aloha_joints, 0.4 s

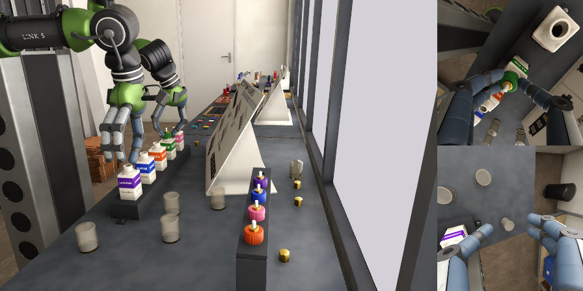R joints -12 -30 122 14 -89 102, 266 -214 182, 1 -43 -90, 0 -90 43, 52, tips 0 -35 145, 12 34 146, -12 34 146. L joints -35 -35 115 -27 -72 -105, 217 148 125, -19 -12 -98, 82 53 -22, 19, tips 0 19 144, 12 -17 146, -12 -19 146. Torso joints 819. Base. Camera 550 -711 377, -18 93 -32, 98 18 -2
[-0.614, -0.607, 2.013, -0.467, -1.258, -1.839, 0.15, 0.000, 0.019, 0.144, 0.012, -0.017, 0.146, -0.012, -0.019, 0.146, -0.209, -0.528, 2.138, 0.246, -1.547, 1.774, 0.41, 0.000, -0.035, 0.145, 0.012, 0.034, 0.146, -0.012, 0.034, 0.146, 0.819, 0.000, 0.000, 0.000]

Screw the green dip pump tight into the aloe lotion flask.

[-0.535, -0.643, 2.026, -0.173, -0.920, -2.766, 0.04, 0.000, 0.007, 0.140, 0.012, -0.010, 0.143, -0.012, -0.007, 0.142, -0.209, -0.528, 2.138, 0.246, -1.547, 1.774, 0.41, 0.000, -0.035, 0.145, 0.012, 0.034, 0.146, -0.012, 0.034, 0.146, 0.819, 0.000, 0.000, 0.000]
